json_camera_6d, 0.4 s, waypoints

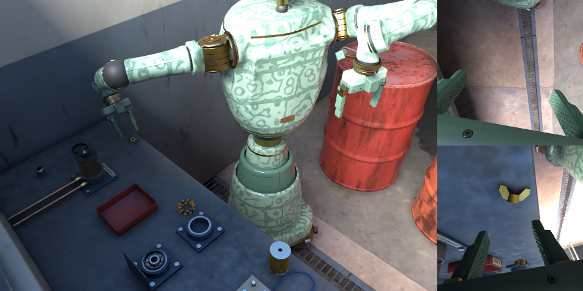R -357 -55 1453, 41 90 18, 78 -44 44, 57. L 394 -110 1052, 5 75 66, 93 -27 25, 110. Base. Camera 958, -5 -75 -66
{"right": {"position": [-0.357, -0.055, 1.453], "rotation": [-0.478, 0.042, 0.878, 0.778, -0.444, 0.445], "gripper": 0.057}, "left": {"position": [0.394, -0.110, 1.052], "rotation": [-0.366, -0.599, 0.712, 0.929, -0.274, 0.247], "gripper": 0.110}, "base": [0.000, 0.000, 0.000]}

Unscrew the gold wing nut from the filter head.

{"right": {"position": [-0.355, -0.050, 1.490], "rotation": [-0.107, 0.091, 0.990, 0.978, -0.171, 0.121], "gripper": 0.057}, "left": {"position": [0.394, -0.110, 1.052], "rotation": [-0.366, -0.598, 0.713, 0.929, -0.275, 0.247], "gripper": 0.110}, "base": [0.000, 0.000, 0.000]}
